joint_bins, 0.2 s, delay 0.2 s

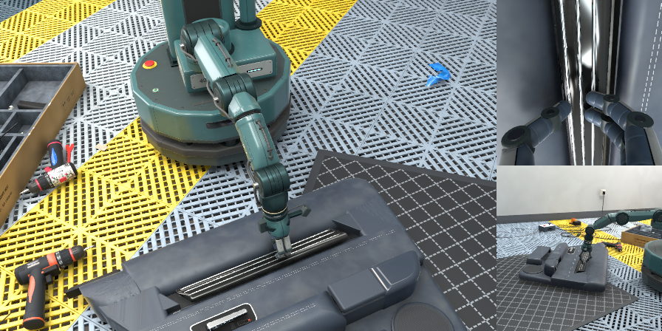R joints 16 -23 88 36 1 49 -1, 658 21 83, 11 2 -99, 99 13 11, 13, tips 0 -15 121, 10 13 122, -10 12 122. Torso joints 21. Camera 1349 -188 1049, -72 15 -68, 26 96 -6

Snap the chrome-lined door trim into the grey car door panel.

116 132 129 123 127 132 136 114 128 128 128 128 128 128 128 128 128 128
